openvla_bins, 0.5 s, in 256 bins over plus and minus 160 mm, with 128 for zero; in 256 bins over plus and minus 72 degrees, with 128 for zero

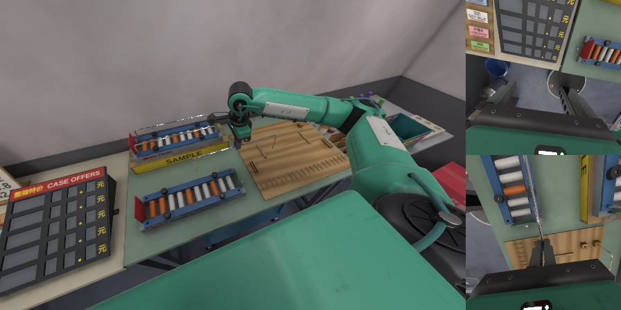R 19 -38 620, -1 63 78, -37 -73 58, 5. L -494 159 260, 0 64 77, 93 -29 24, 110. Base. Head -22 50. Camera 1475, 0 -64 -77

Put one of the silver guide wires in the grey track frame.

69 183 87 129 128 128 1 128 128 128 128 128 128 255 128 128 128 128 128
